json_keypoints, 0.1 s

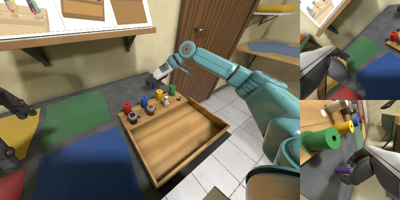R 654 -324 48, 55 0 -84, 0 100 0, 40, tips 15 19 124, 21 74 125, 4 74 126. L 461 105 187, 0 0 -100, -100 0 0, 96, tips 15 12 123, 21 -106 124, 4 -106 125. Base. Head -32 42. Camera 250 -44 359, 63 -39 -67, -53 -85 0
{"right": {"points": [588.5, -324.0, 148.1, 654.3, -353.9, 47.8, 654.1, -294.0, 47.7], "thumb": [15.0, 19.5, 124.5], "index": [21.1, 74.5, 125.3], "middle": [3.6, 74.4, 125.5]}, "left": {"points": [460.9, 105.6, 307.3, 403.0, 105.4, 187.2, 519.0, 105.5, 187.4], "thumb": [15.2, 12.0, 123.1], "index": [21.2, -105.7, 124.2], "middle": [4.1, -106.2, 125.3]}, "base": [0.0, 0.0, 0.000], "head": [-0.558, 0.734]}

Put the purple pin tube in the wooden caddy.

{"right": {"points": [588.4, -324.0, 148.3, 654.2, -348.7, 47.9, 654.1, -299.1, 47.9], "thumb": [15.0, 24.5, 124.5], "index": [21.1, 69.5, 125.3], "middle": [3.6, 68.4, 125.6]}, "base": [0.0, 0.2, 0.000], "head": [-0.561, 0.733]}
